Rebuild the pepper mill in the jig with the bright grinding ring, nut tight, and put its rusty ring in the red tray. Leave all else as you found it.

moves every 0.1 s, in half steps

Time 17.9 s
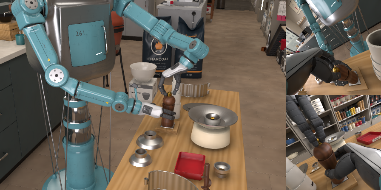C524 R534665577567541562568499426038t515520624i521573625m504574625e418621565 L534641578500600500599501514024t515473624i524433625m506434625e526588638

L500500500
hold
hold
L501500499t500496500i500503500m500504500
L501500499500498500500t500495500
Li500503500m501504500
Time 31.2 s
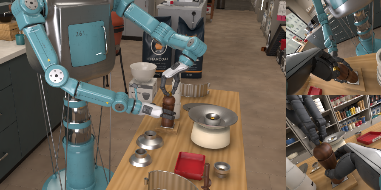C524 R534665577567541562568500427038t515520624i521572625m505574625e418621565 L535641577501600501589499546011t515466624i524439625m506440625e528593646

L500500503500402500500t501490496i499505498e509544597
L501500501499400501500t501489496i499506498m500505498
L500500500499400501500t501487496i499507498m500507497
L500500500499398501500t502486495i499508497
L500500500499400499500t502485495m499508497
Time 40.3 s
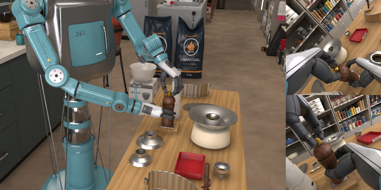C524 R534665577567541562568500426038t516520624i521573625m505574625e418621565 L535641577500600501419499558025t515474624i524434625m507433625e507619658

L497500500499604501500
L499500499499604501500
L500500500499602501500
L500500500500602503500
L501498501500602503500
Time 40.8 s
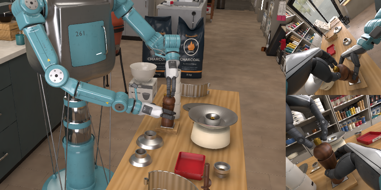C524 R534665577567541562568500426038t515520624i521573625m505574625e418621565 L534641578500600502500498600025t515473625i524433626m507433625e521609669

L501498499499602501500
L501498499499602501500
L499498499500602503500
L499498499500602503500
L499500499499602501500
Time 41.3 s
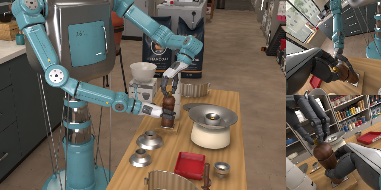C524 R534665577567541562568499426038t515520624i521573625m505574625e418621565 L535641578500600501581500558025t515473625i524433626m507433625e528598655

L500500500500602500500
L500498500500582500500
L501498499501542499500
L501500501501512499500
L501500501
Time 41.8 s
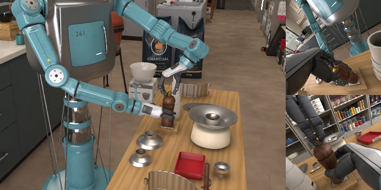C524 R534665577567541562568499426038t515520624i521573625m505574625e418621565 L535641578500600501599500514025t515473625i524433626m507433625e526588638

hold
Lt500494500i500506500m500504501
L500500500499500499500
L500500500499498499500i500507499m500505500
Li500503499
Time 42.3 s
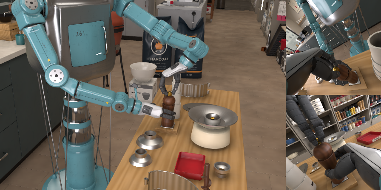C524 R534665577567541562568500426038t515520624i521573625m505574625e418621565 L535640578500600500599500515015t515468625i524439626m507438626e526589639

L500500500500496500500t500493498i500504499m500504499
L501500499500494500500t501488496i499506498m499505498
L500500500500490500500t501487496i499507498m499505498
L500498500500486500500t501488496m499506497
L500500500500466500500t501487496i499507498m500507497
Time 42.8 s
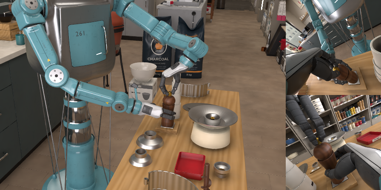C524 R534665577567541562568500426038t515520624i521573625m505574625e418621565 L535640577501600500597499525011t515466624i524441625m506439625e527590641

L500500500500434500500e514534572
L501500501500410500500t502486496i498507498
L501500501499400499500t502484495i498508498m500508497
L500500500497398500500t502483494i498509497m499509496
L500500500499400501500t502482493i498510496
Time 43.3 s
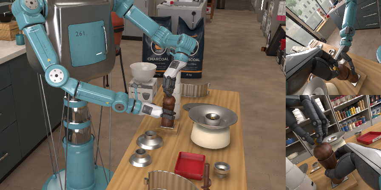C524 R534665577567541562568500427038t515520624i521573625m505574625e418621565 L535641578501600501545499589010t515465624i524441625m506439625e528600663

L500500500499400501500
L499500499499400501500t502483494i498509497
L499500499499400501500e466540512
L501500499500398500500
L501500499500398500500
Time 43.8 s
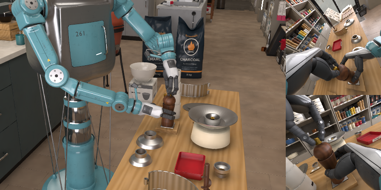C524 R534665577567541562568500427038t516520624i521573625m505574625e418621565 L534640578499600501455499589010t515465624i524441625m506439625e521610670

L503500500501398499500
L503500500501398499500
L501500499501398499500
L501500499501400499500
L501500501501400499500
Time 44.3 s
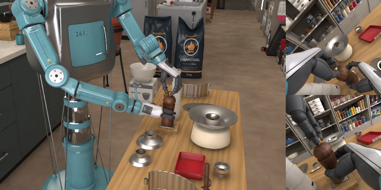C524 R534665577567541562568500427038t516520624i521573625m505574625e418621565 L535640577499600500401499516010t515465624i524442625m506440625e507617653

L501500501501402499500
L504498498500410497500e417492407
L503498500501420499500e395490407
L496500502503452500500
L499500501501484499500e476494479
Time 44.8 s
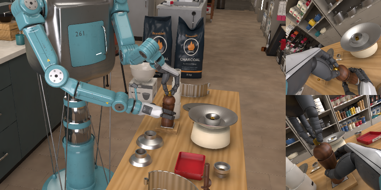C524 R534665577567541562568500427038t516520624i522573625m505574625e418621565 L534640577499600500412499453010t515466624i524442625m506440625e489615631

L503500503500498497500
L501500501
hold
Lt501487496i499506498m500506498
Lt500496499i499502499m500502499
L501500501500504500500t500501500i500499500m500499500
